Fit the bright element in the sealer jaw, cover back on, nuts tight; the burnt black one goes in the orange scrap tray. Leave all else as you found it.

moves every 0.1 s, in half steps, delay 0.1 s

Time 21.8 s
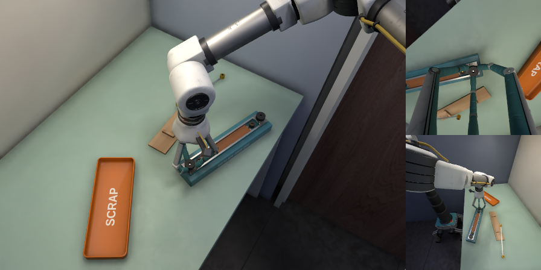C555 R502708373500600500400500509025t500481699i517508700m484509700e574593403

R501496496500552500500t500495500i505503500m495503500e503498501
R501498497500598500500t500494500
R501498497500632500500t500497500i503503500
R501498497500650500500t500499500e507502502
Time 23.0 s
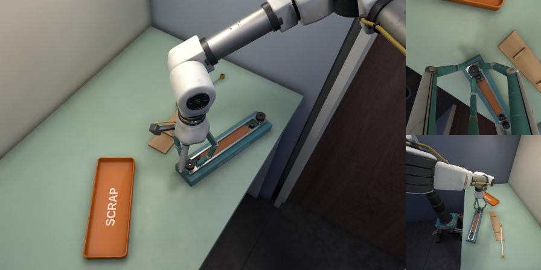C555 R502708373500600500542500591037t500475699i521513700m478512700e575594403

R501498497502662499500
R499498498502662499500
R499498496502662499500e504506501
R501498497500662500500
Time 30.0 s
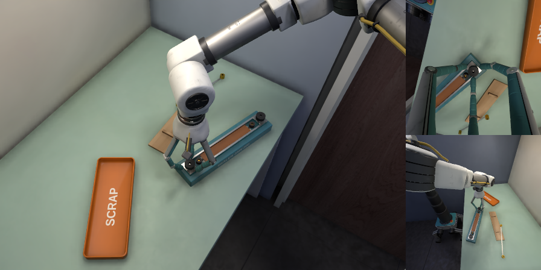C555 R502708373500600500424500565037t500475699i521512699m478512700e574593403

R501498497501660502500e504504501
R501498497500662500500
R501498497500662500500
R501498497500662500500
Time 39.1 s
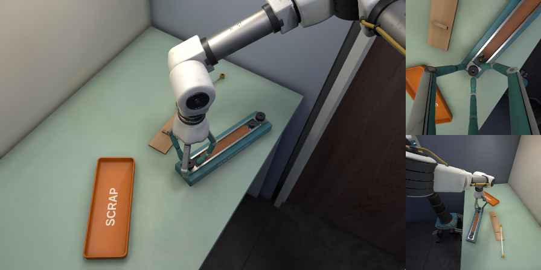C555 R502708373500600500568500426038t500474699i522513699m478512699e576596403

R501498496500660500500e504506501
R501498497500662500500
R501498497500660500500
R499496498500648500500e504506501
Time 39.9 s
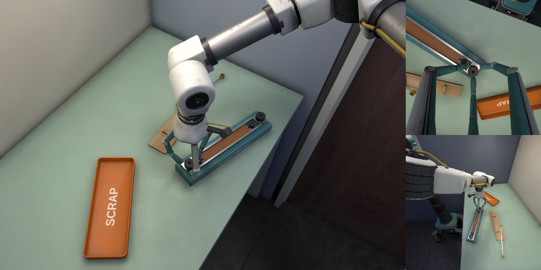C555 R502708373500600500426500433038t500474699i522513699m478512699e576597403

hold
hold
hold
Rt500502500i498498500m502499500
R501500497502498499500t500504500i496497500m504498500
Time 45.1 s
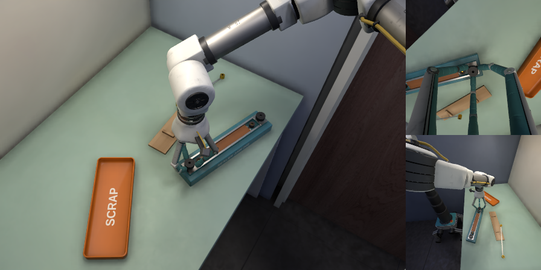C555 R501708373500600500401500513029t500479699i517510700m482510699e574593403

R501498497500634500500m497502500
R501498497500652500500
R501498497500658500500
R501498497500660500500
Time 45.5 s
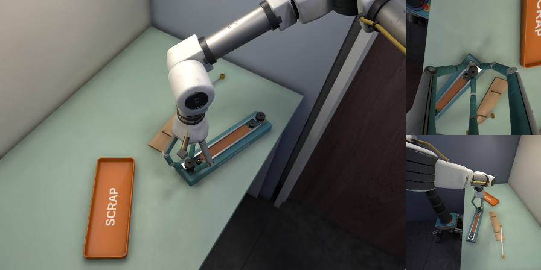C555 R501708373500600500432500573037t500475699i521512700m478512700e574593402

R501498497501660502500i501500500e504504501
R501496497501662502500
R501498497502662499500
R501498497500662500500
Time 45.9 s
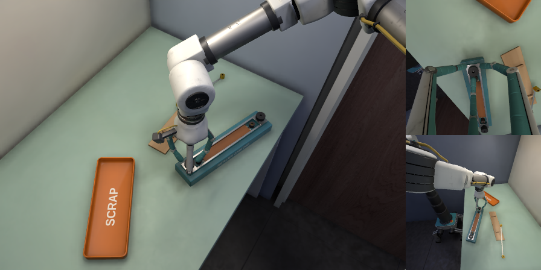C555 R501708373500600500511500599038t500475699i522512700m478512700e575594403

R501498497500662500500e504508501
R501498497500662500500
R499496496502662499500
R499496496502662499500e500502500
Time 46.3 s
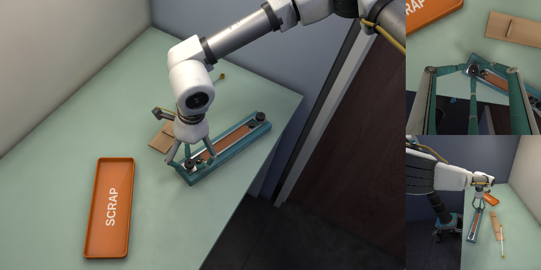C555 R502708373500600500583500555038t500475699i522512700m478512700e575594403

R499496498502660499500
R501498497503660501500
R501498497501662502500
R501498497501662502500e504504501
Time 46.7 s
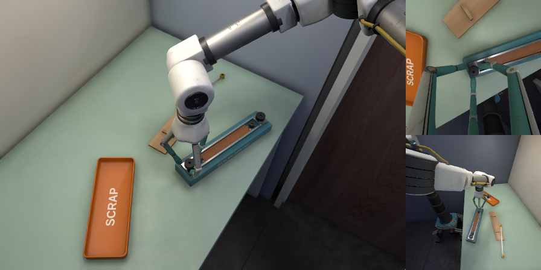C555 R501708373500600500596500472038t500475699i522512700m478512700e575595403

R501498497500662500500
R501498497500662500500
R501498497500662500500
R501498497500662500500e504506501
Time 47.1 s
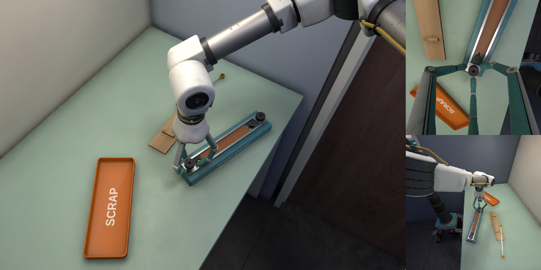C555 R501708373500600500541500409038t500475699i522512700m478512700e576596403

R501496497500662500500
R501496496500658500500
R501496496500646500500
R501498497500628500500
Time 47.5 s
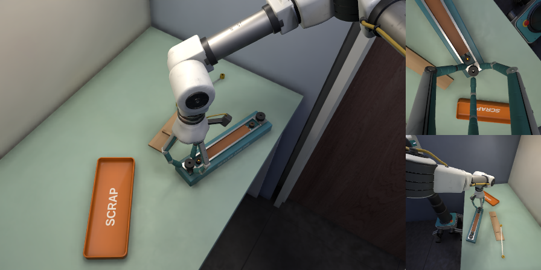C555 R501708373500600500457500410038t500475699i522512700m478512700e576596403

R499498498500588500500e500502500
R499498498500550500500
hold
hold
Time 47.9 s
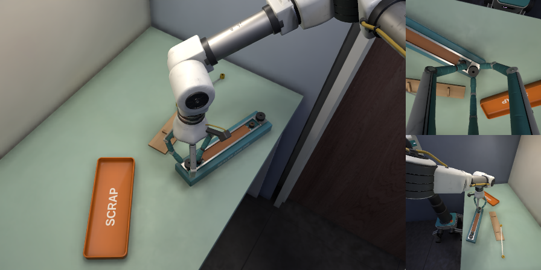C555 R501708373500600500421500439038t500475699i522512700m478512700e576597403

hold
hold
R501498497t500501501i497499500m503499500
R501498497502498499500t500504501i495498500m504498500
R501498497502494499500i495498500m504498500
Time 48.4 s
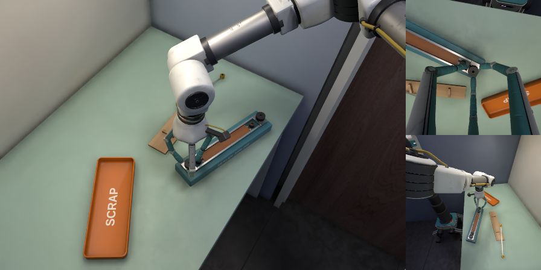C555 R501708373500600500420500440035t500475700i521512700m480512699e576597403

R501498497500492500500t500506500i495497500m504497500
R501498497500488500500t500506500i495497500m504497500
R501498497500478500500t500506500i495497500m504497500
R499498498500442500500t500502499i498499499m501499499
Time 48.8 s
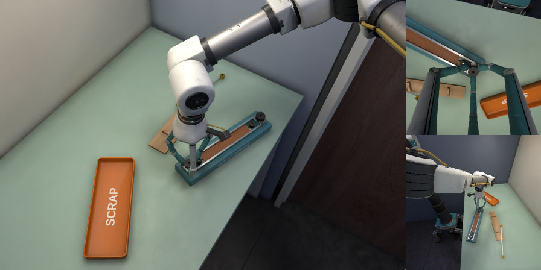C555 R502708373500600500423500437025t500481700i516510700m484509700e576597403

R499498498500400500500t500508497i491494496m509495497
R499498498500370500500t500514494i483489492m517491493
R499498496500354500500t500518494i479486491m522489492e496494499
R499498496500348500500t500512496i485490494m515492494
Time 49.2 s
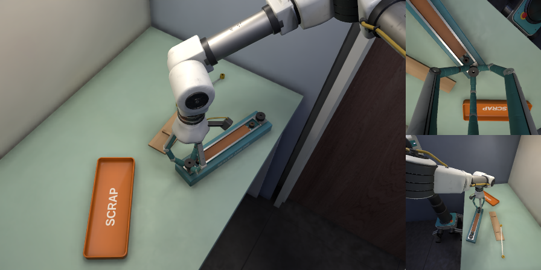C555 R502708373500600500463500407022t500483699i515509699m485509699e576597403

R499496496500344500500
R501496496500344500500t500512496i484491494m515491494
R501496496500342500500t500514496i481490493m517490494e500496500
R501496496500342500500t500516495i479489492m519489492
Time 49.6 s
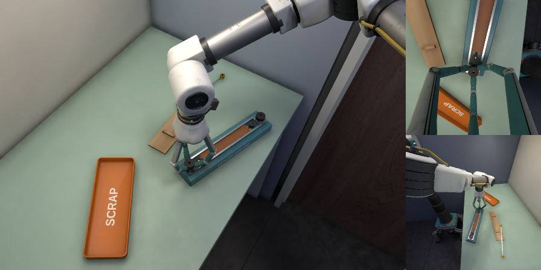C555 R501708373500600500544500410022t500483699i515508699m485509699e576596403

R501496496500344500500i478488492m520488492
R501496496500344500500e503494501
R501496497500344500500
R501496497500344500500
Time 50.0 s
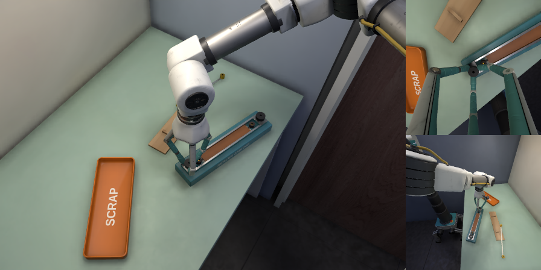C555 R501708373500600500596500473021t500483699i515508699m485508699e575595403

R501496496500344500500
R501496496500342500500e503496501
R501496497500342500500
R501496497500342500500
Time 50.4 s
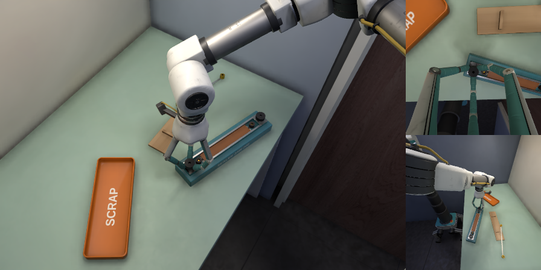C555 R501708373500600500584500554021t500483699i514508699m485508699e575595403

R501496497500344500500e500496500
R501498497500344500500
R499498498500346500500
R501496497499358498500
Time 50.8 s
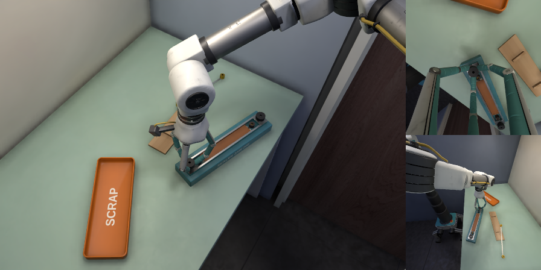C555 R501708373500600500515500599021t500483699i514508699m485508699e575594403

R501494497499376498500i479489491m521488491e503496501
R501492497500414500500
R501490497
Rt500513496i482491493m518490493
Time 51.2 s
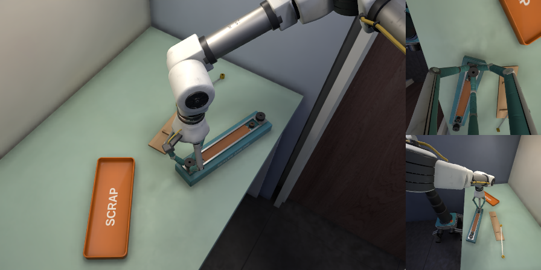C555 R501707373500600500455500589021t500483699i514508699m485508699e574593403

Rt500511497i485493495m515492495
Ri485493494
hold
Rm516491494
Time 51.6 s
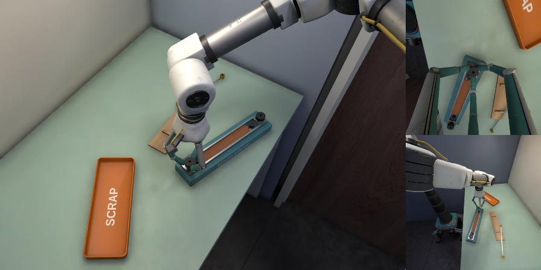C555 R501707373500600500450500587022t500483699i514509699m485509699e575593403

hold
R499496496500502500500
R496486495500512500500
R490478491500528500500
R481480481500556500500
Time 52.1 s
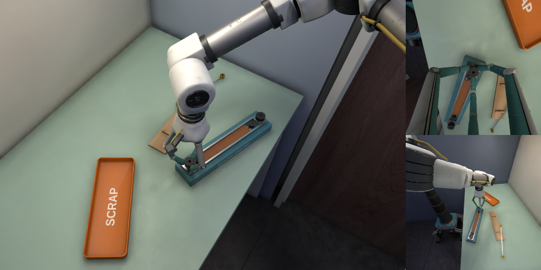C555 R501706373500600500452500588022t500483699i514509699m485509699e575593403

R471488472500584500500
R463496466500608500500e458502487
R460500463502622499500
R458500462502628499500t500512497i483491494m518490493
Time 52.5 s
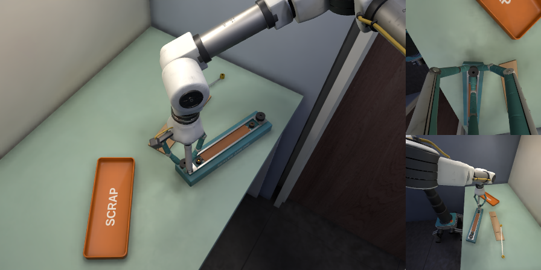C555 R498704370500600500487500599022t500483699i514509699m485509699e571592402

R457502460500632500500t500514496i481490493m521489492
R457502460500634500500t500516495i479489491m523488490
R457506460501632502500
R461522465501620502500t500515495
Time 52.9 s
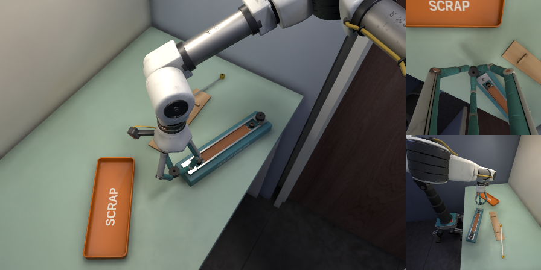C555 R491705364501600500554500584021t500483699i514509699m485509699e563594399

R468544468501602502500m522488491e458530476
R480562479500570500500
R489566487
R497558492t500510497i485492495m515491494
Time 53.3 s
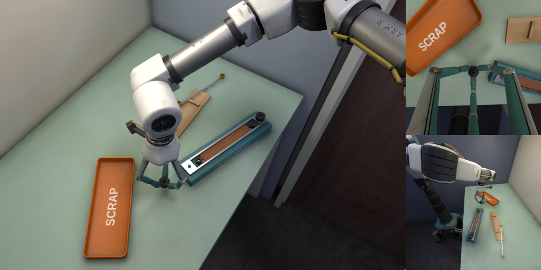C555 R485710360500600500591500540021t500484699i514509699m485509699e556597395

R499544496
R499526498m516491494
hold
hold
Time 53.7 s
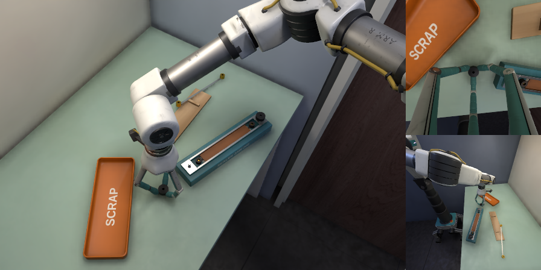C555 R485719359500600500594500534022t500483699i514509699m485509699e554602393

hold
Rt500508498i487494496m513493495
Rt500503500i496498499m505498499
Rt500499500i501500500m499500500
R501498497t500499500i501501500m499501500
Rt500498500i501501500m499501500
R501494497t500498500i502501500m498501500
R501472497t500495500i505503500m495502500
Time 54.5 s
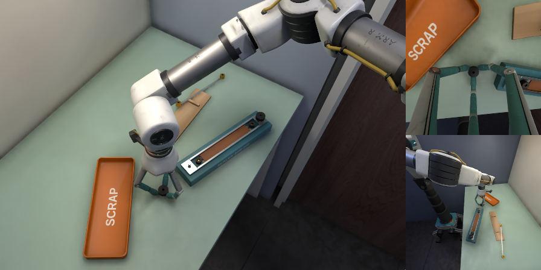C555 R485719359500600500594500534026t500481700i516510700m483510700e554602393

R501446497t500489500i510505500m491505500
R504410499503504501500
R510390505503514503500
R535400522507546508500
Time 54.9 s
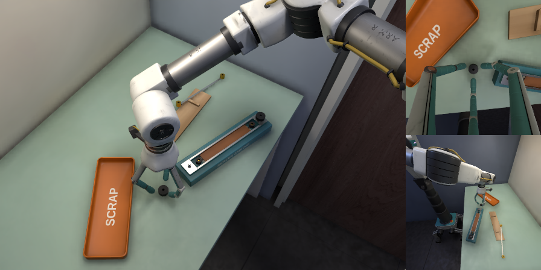C555 R485713359500600500594500534046t500471700i525515700m475515700e556599394

R563426542510582516500e588444542
R585454558510612524500
R596470567510626530500
R601478567505634534500
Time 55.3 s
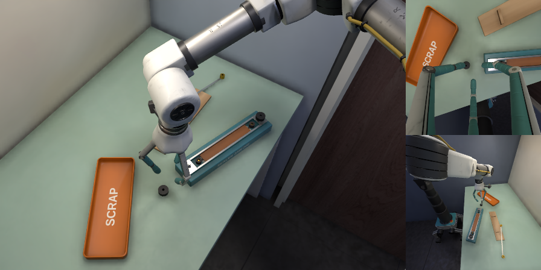C555 R492700365494600506600506500049t500470700i526515700m474515700e567590400

R599480570500636538500
R598482571494636538500e652506520
R598484572489636535500e651510510
R598488572483636531500e649508503
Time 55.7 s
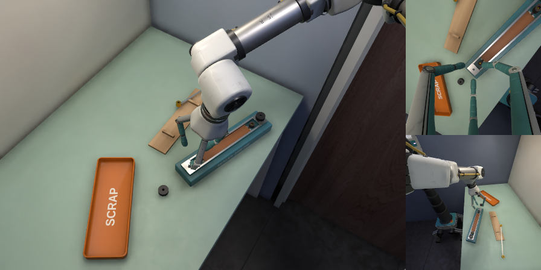C555 R506697377482597516572524435049t500470700i527516700m474515700e590589406

R599490574475636527500e643510492
R597492575472636522500
R596494578468634517500
R594496578466636511500
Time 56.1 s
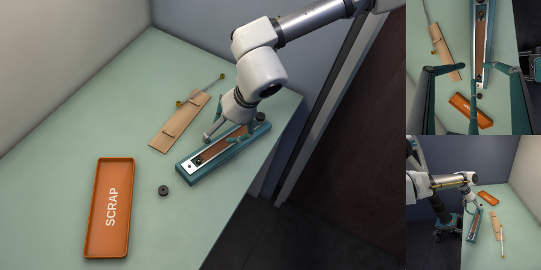C555 R521695390479596519506520402049t500470700i527516700m474515700e612590406

R594496578464636506500
R592498579466636499500
R589498578466634494500
R583500571472622491500
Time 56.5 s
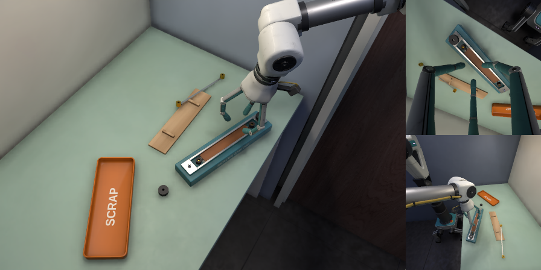C555 R536695402487598513437502422049t500470700i527516700m474515700e628591403

R572498562478608491500
R558498548484586491500
R543498534489566491500
R526498521492540494500
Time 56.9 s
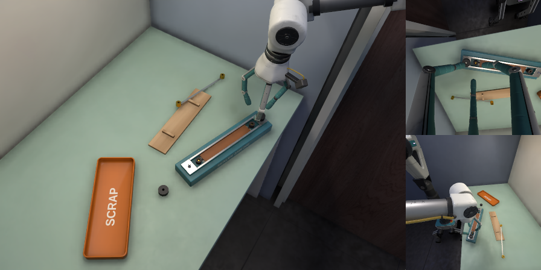C555 R549696412497600503404498473049t500470700i527516700m474515700e634592401

hold
R505498503499508498500
hold
hold
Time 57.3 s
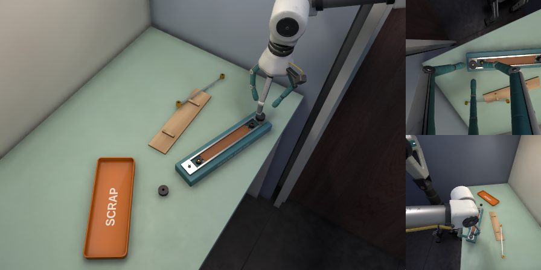C555 R552696415500600500400500490049t500470700i527516700m474515700e635592400

hold
R501524497e491498505
R501552497
R502568499
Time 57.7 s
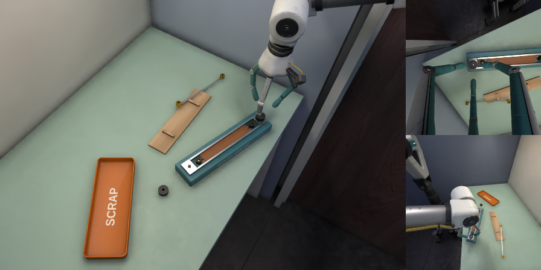C555 R552697415500600500400500491049t500470700i527516700m474515700e634592401

R502568499
R501548497
R501526497
hold
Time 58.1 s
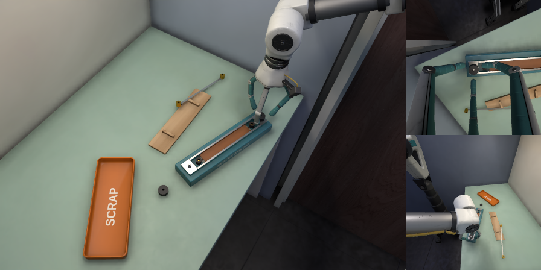C555 R552707416501600500400501491049t500470700i527516700m474515700e630593402

hold
hold
hold
Rt500503500i497498500m503498500
Rt500505500i495497500m504497500
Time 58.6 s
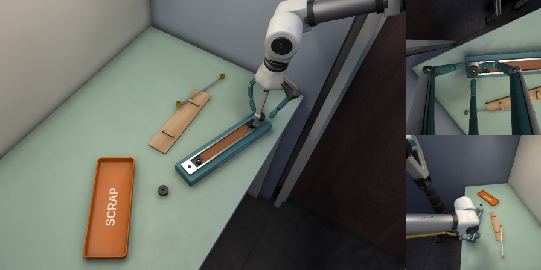C555 R552709416500600500400500491049t500470700i526515700m474515700e630593402

R501498496500498500500t500505500m504497500
Rt500505500i495497500m505497500
Rt500505500i495497500m505498500
R499496496500496500500t500505500i495497500m505498500
